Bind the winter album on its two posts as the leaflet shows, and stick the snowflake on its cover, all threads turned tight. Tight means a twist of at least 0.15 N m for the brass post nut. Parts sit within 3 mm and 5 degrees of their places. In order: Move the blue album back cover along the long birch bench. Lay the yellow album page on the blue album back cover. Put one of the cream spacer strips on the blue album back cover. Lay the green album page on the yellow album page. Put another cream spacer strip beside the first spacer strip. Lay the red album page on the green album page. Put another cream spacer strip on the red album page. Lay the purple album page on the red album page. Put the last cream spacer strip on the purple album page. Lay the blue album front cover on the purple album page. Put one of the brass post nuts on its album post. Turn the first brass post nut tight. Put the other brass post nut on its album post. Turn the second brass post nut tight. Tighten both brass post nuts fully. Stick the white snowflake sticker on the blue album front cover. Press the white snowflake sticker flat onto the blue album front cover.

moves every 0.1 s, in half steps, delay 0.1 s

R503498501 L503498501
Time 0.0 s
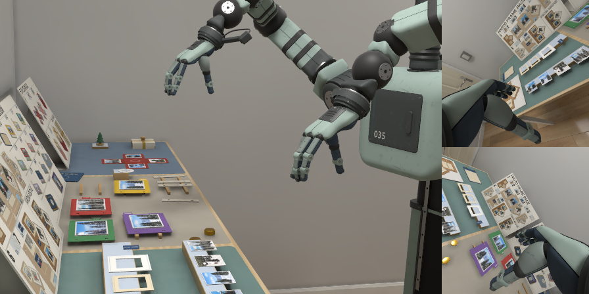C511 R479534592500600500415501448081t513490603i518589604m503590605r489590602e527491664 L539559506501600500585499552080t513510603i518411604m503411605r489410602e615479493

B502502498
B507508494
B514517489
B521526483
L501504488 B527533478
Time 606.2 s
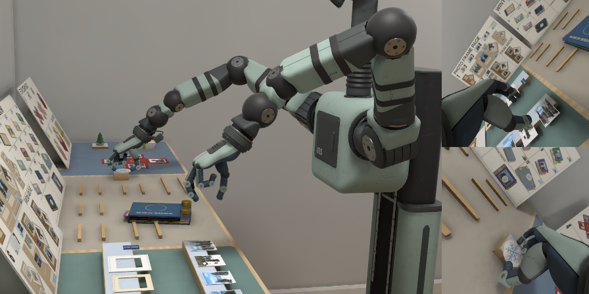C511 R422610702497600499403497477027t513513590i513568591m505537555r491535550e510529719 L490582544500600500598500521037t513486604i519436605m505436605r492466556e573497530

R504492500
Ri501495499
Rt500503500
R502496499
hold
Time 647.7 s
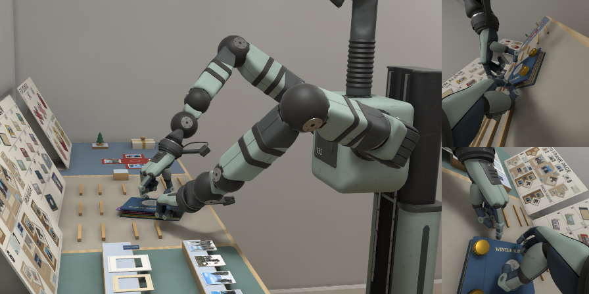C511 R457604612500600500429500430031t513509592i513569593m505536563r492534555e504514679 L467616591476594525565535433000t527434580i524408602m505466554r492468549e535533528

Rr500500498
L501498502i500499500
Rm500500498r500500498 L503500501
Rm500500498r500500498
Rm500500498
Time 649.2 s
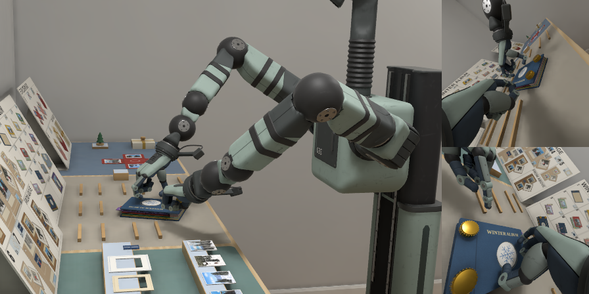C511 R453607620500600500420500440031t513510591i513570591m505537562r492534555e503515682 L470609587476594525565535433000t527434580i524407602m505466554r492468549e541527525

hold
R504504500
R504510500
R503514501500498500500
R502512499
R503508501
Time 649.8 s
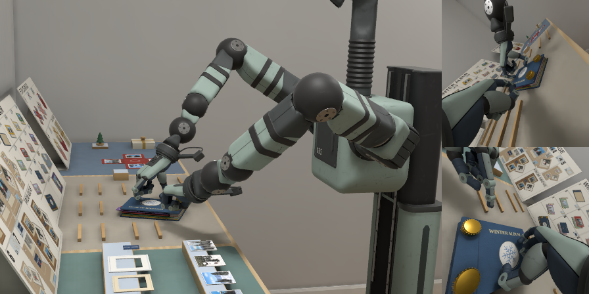C511 R453609620500600500420500439031t513510591i513570591m505537562r492534555e502516682 L470609587476594525565535433000t527434580i524407602m505466554r492468549e541527525

hold
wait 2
R501500502
hold
R501502502
R502502499
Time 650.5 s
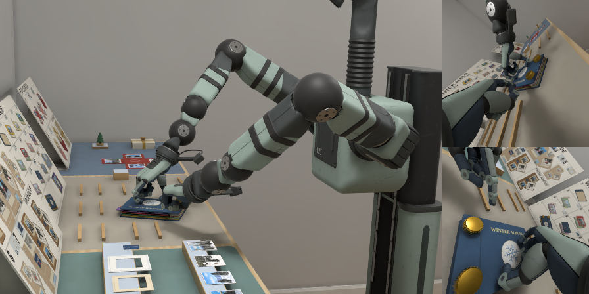C511 R453610620500600500420500439031t513510591i513570591m505537562r492534555e502517682 L470609587476594525565535433000t527434580i524407602m505466554r492468549e541527525

R502502499
R503502501
hold
hold
Rt500502500i500498500
R503504501t500504500i500495501
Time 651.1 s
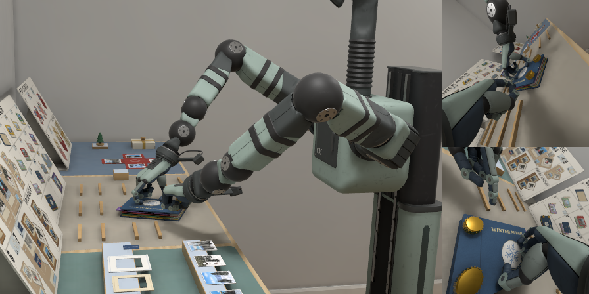C511 R453611620500600500420500439031t513510591i513569591m505537562r492534555e502517682 L470609587476594525565535433000t527434580i524407602m505466554r492468549e541527525

Rt500503500i500497500r500500499
Rt500505499i500496499m500500497r500500497
hold
R501504502
Rm500500497r500500498
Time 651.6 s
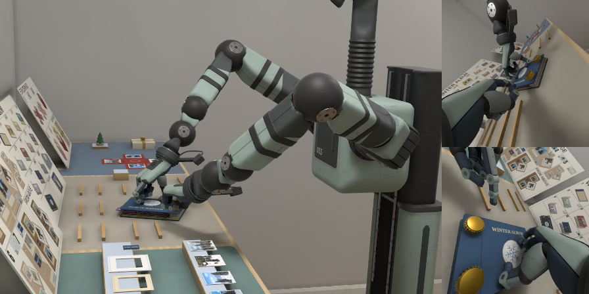C511 R454611620500600500420500439027t513513590i513567591m505537559r492534552e502517682 L471609587476594525565535433000t527434580i524407602m505466554r492468549e541527525

Ri500497500r500500498
Rr500500498
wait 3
Rm500500499r500501499
hold
hold
Rt501506499i501494499m500501499
Ri501493499m500501498r500501499
Rt501507499r500501498
Rm500500498
Rt500507499
hold
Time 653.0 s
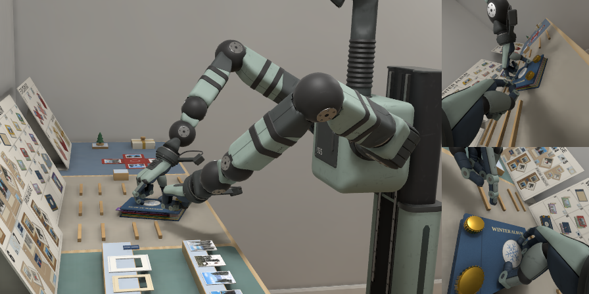C511 R453611620500600500420500439026t513513590i513566591m505537553r492536548e502517682 L471609587476594525565535433000t527434580i524407602m505466554r492468549e541527525

hold
hold
hold
R503502501t501506499i501495499r500500499
R503500501t501502500
R503498501i500499500
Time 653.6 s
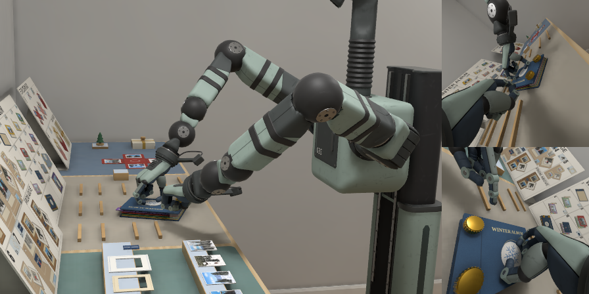C511 R453611620500600500420500439017t513520589i514561590m505537553r492536547e502517681 L470609587476594525565535433000t527434580i524407602m505466554r492468549e541527525

R503496501i500499501m500500501r500500501
Rm500500502r500499502
R503496501m500500503r500499503
Rm500499503r500499503
Rt500500501m500499503r500499503
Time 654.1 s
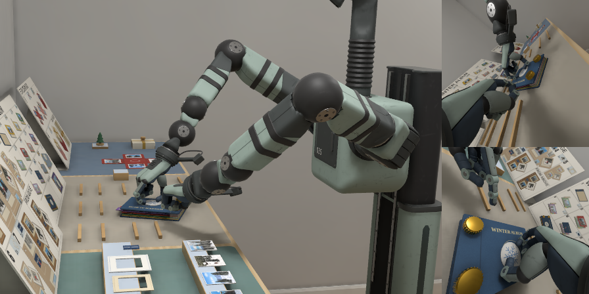C511 R453611620500600500420500439017t514520590i514561591m505537556r492535550e502517682 L470609587476594525565535433000t527434580i524407602m505466554r492468549e541527525

Rt499495501i499503500m500500506r500499506
Ri499505500
Rt499495500m500500504
Rt500496500i500502500
hold
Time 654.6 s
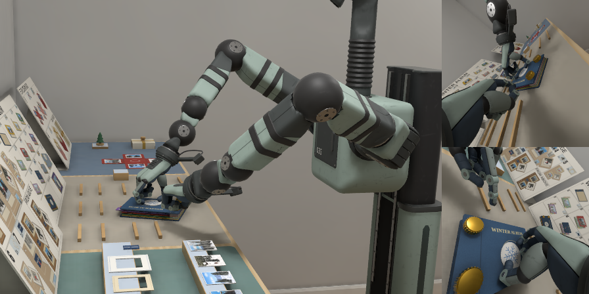C511 R453610620500600500420500439024t513514590i513566591m505536563r492534555e502517682 L470609587476594525565535433000t527434580i524407602m505466554r492468549e541527525

R503496501t500499500i500499500
R503494501
R503492501
R501492502t500499500i500501500
R503492501t499496501i499505500
R504492503t500496501
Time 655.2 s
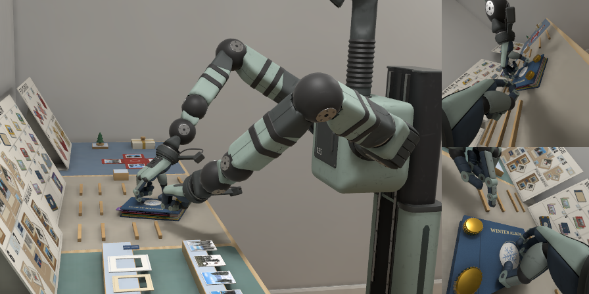C511 R453609620500600500420500439025t513513590i513565591m505536563r492534555e503516682 L470609587476594525565535433000t527434580i524407602m505466554r492468549e541527525

R506494504t500497500
Ri500501500
R504498503
hold
R503500501
hold
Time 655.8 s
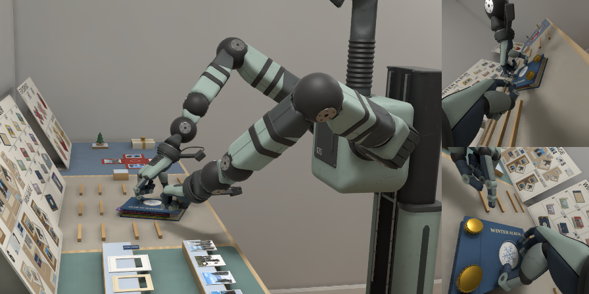C511 R454608620500600500420500439031t513510591i513570591m505536563r492534555e503515682 L470609587476594525565535433000t527434580i524407602m505466554r492468549e541527525

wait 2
R503500501500498500500
R501504502500496500500
R501506502500496500500
R501506502500496500500
R501504502500496500500
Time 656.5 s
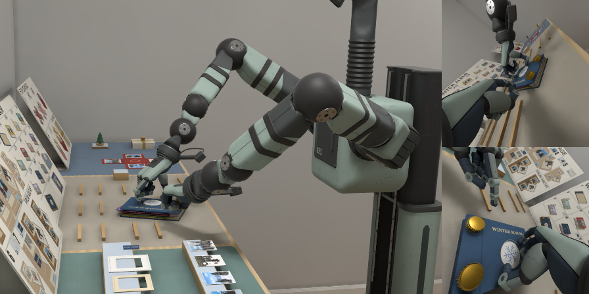C511 R454610621500600500422500437031t513510591i513570591m505536563r492534555e503516683 L470609587476594525565535433000t527434580i524407602m505466554r492468549e541527525

R501504502500496500500
hold
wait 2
R503500501t500503500i500497500
Rt500502500i500498500m500500499
Rt500503500i500497500m500500498r500500498
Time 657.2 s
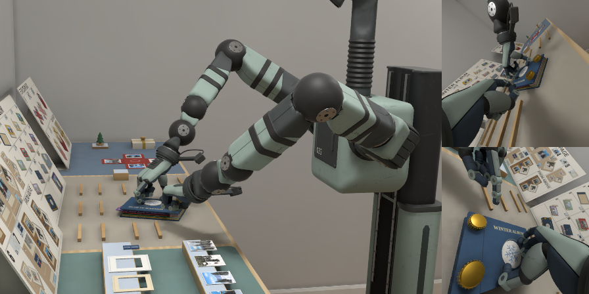C511 R454611621500600500423500436028t513512591i513567591m505536562r492534555e502517683 L470609587476594525565535433000t527434580i524407602m505466554r492468549e541527525

Rm499500500r500499500
Rt500503500i500497500m499500500r500500499
Rm500500498r500500499
Rt501501500i500499500m501500501r500500501
Rt501501499
Rm500500502
Rt501501499
hold
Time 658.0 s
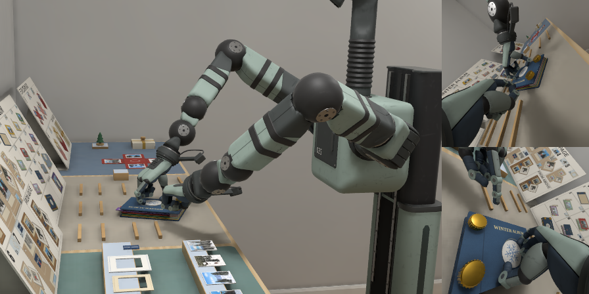C511 R454611621500600500423500436027t514512590i513566591m505536563r492533556e502517683 L470609587476594525565535433000t527434580i524407602m505466554r492468549e541527525

hold
R500500500500502500500t499501500
R498500501500504500500t499502500i501497499m500500498r500500498
R498500501500506500500m500500497
R497500499500508500500r500500497
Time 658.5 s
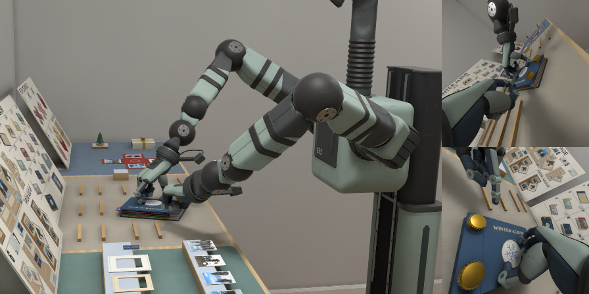C511 R454611621500600500421500438027t514512591i514566591m505536560r492534554e502517682 L471609587476594525565535433000t527434580i524407602m505466554r492468549e541527525

R497500499500508500500m500500497
R497500499500508500500
R497500499500508500500i499498500r500501498
R498500501500506500500
hold
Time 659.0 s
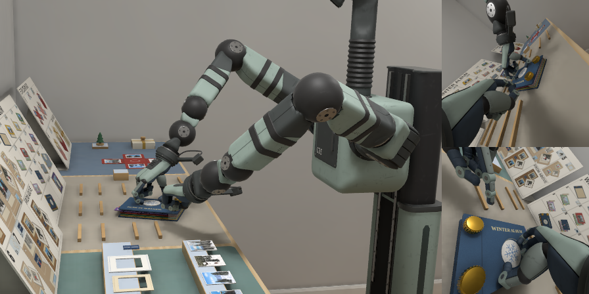C511 R453611620500600500418500443027t513512591i513566591m505536558r492534551e502516681 L470609587476594525565535433000t527434580i524407602m505466554r492468549e541527525

R500500500
hold
hold
Rt501503499i500497499m500500499
Rt501504499i500496499m500501498r500500499
R501502502m500500498r500501498
Rm500500498
Rm500500498
Rr500500499
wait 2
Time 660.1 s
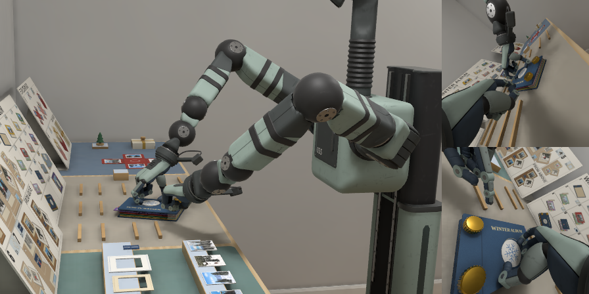C511 R453611620500600500418500443027t514513591i513566591m505537554r492535548e502517681 L470609587476594525565535433000t527434580i524407602m505466554r492468549e541527525

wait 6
R503500501
hold
Rt501503499i500496500
hold
hold
Rm500500501r500500501
hold
hold
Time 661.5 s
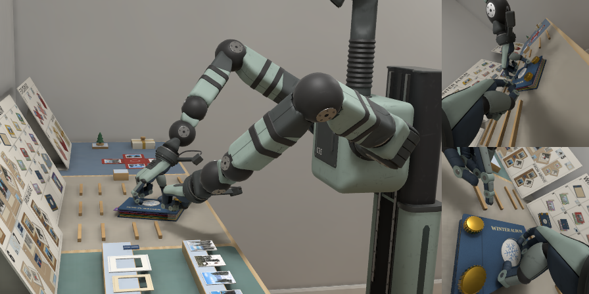C511 R453611620500600500418500443026t515513591i513567592m505537555r492535549e502516681 L470609587476594525565535433000t527434580i524407602m505466554r492468549e541527525

hold
R501498502
hold
hold
R502498499
hold
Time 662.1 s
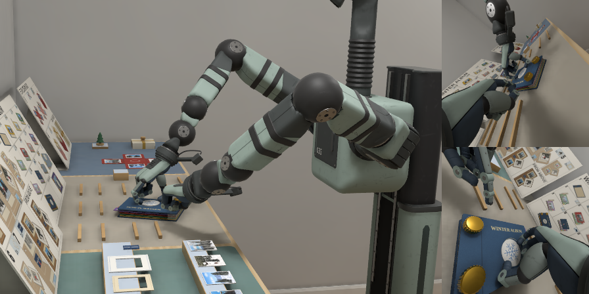C511 R453610620500600500417500444026t515513591i513567592m505537555r492535549e502516681 L470609587476594525565535433000t527434580i524407602m505466554r492468549e541527525

R503496501
R501496502
hold
hold
R503498501
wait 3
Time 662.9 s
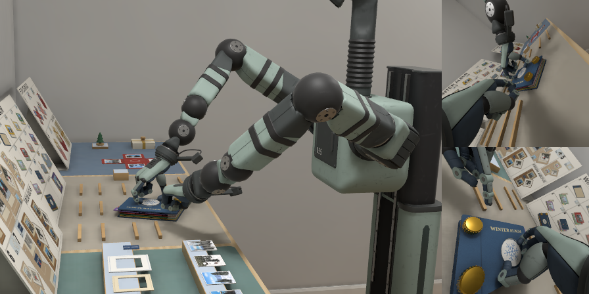C511 R453610620500600500417500444026t515513591i513567592m505537555r492535549e502516681 L470609587476594525565535433000t527434580i524407602m505466554r492468549e541527525

R500496500500502500500
R500492500500504500500
R500490500500506500500
R501490502500506500500
R500494500501504502500
R497498499501504502500
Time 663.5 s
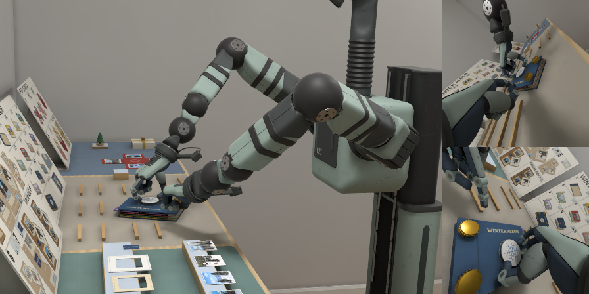C511 R452608620500600500415500447026t515513591i513567592m505537555r492535549e503515680 L470609587476594525565535433000t527434580i524407602m505466554r492468549e541527525

R497504499
R498508501
R499508503t499502499
R501506502
hold
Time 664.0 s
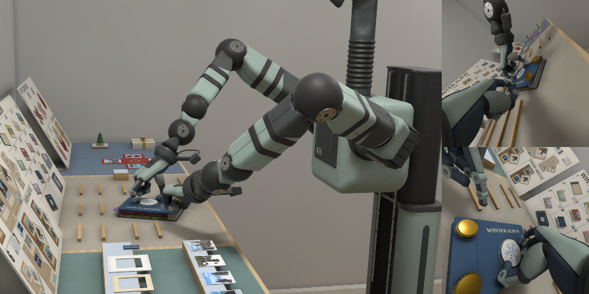C511 R451610620500600501415500448026t515513591i513567592m505537555r492535549e502516679 L470609587476594525565535433000t527434580i524407602m505466554r492468549e541527525

hold
hold
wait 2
R501500502
hold
hold
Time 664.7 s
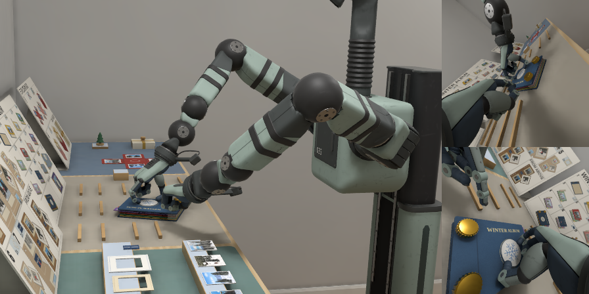C511 R451610620500600501415500448026t515513591i513567592m505537555r492535549e502516679 L470609587476594525565535433000t527434580i524407602m505466554r492468549e541527525

R503500501
hold
Rt499501500i501497499
Ri500499500
Rt500499500i500501500
Rt499500500
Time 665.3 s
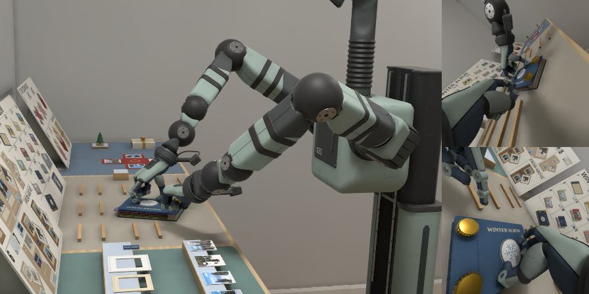C511 R451610620500600501415500448027t514513591i513567592m505537555r492535549e502516679 L470609587476594525565535433000t527434580i524407602m505466554r492468549e541527525

R501500502t501499500i500502500
R501500502t500498500
Ri499503500
hold
Rt500499500i499503500
Ri499503501
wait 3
R501498502
